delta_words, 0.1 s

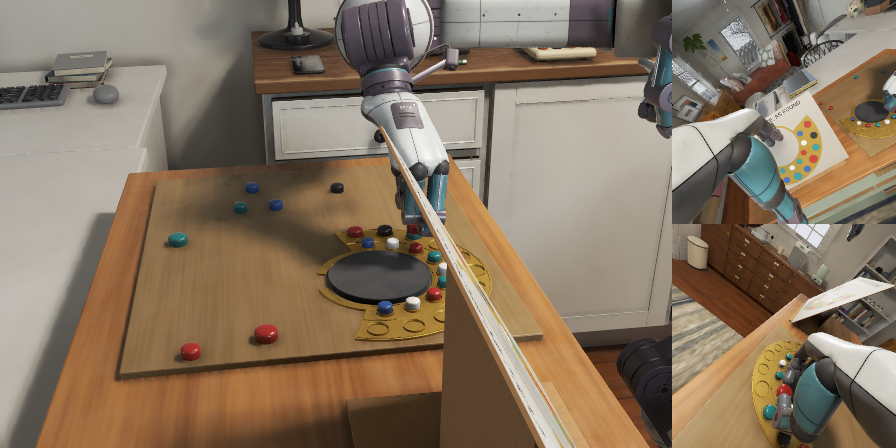R 90 438 913, -1 100 0, 20 0 -98, 9, tips 24 36 134, 27 74 136, 9 56 79. L 283 158 525, 0 100 0, 99 0 13, 119, tips 21 14 152, 30 -130 154, 6 -130 154. Base. Camera 479, -1 43 90, 100 2 0

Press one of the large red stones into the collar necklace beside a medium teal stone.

R right 30 down 5 away 7 ccw 1 tipright 1 close 9t501505498i501495497m500500500 L right 0 tipaway 0 B500500500
